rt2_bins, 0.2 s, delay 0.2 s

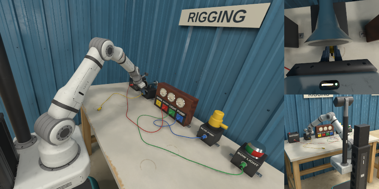R 701 280 50, 51 1 -86, 1 -100 0, 13. Base. Camera 81 -526 497, 55 72 -42, 82 -55 13

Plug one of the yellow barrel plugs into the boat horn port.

0 128 128 128 128 128 128 185 128 128 128
